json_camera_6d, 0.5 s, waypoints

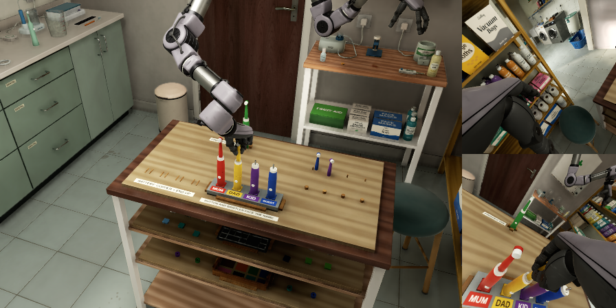R 20 -10 1318, 8 79 61, 59 -53 61, 0, tips 15 40 123, 21 52 124, 5 57 125, -12 43 55, -28 40 51. L 676 -487 1539, 0 82 58, -75 -38 54, 96, tips 15 12 123, 26 -105 124, 5 -106 125, -16 -106 122, -40 -102 103. Base. Camera 953, 0 -82 -58
{"right": {"position": [0.020, -0.010, 1.318], "rotation": [-0.805, -0.309, 0.507, 0.588, -0.528, 0.612], "gripper": 0.000, "thumb": [0.015, 0.040, 0.123], "index": [0.021, 0.052, 0.124], "middle": [0.005, 0.057, 0.125], "ring": [-0.012, 0.043, 0.055], "little": [-0.028, 0.040, 0.051]}, "left": {"position": [0.676, -0.487, 1.539], "rotation": [-0.658, 0.434, -0.615, -0.753, -0.381, 0.537], "gripper": 0.096, "thumb": [0.015, 0.012, 0.123], "index": [0.026, -0.105, 0.124], "middle": [0.005, -0.106, 0.125], "ring": [-0.016, -0.106, 0.122], "little": [-0.040, -0.102, 0.103]}, "base": [0.000, 0.000, 0.000]}

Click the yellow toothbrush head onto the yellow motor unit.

{"right": {"position": [0.017, -0.015, 1.319], "rotation": [-0.805, -0.315, 0.502, 0.589, -0.524, 0.615], "gripper": 0.000, "thumb": [0.018, 0.065, 0.111], "index": [0.020, 0.040, 0.119], "middle": [0.005, 0.042, 0.118], "ring": [-0.012, 0.043, 0.056], "little": [-0.027, 0.040, 0.051]}, "left": {"position": [0.676, -0.488, 1.539], "rotation": [-0.658, 0.435, -0.615, -0.753, -0.382, 0.536], "gripper": 0.096, "thumb": [0.015, 0.012, 0.123], "index": [0.026, -0.105, 0.124], "middle": [0.005, -0.106, 0.125], "ring": [-0.016, -0.106, 0.122], "little": [-0.040, -0.102, 0.103]}, "base": [0.000, 0.000, 0.000]}
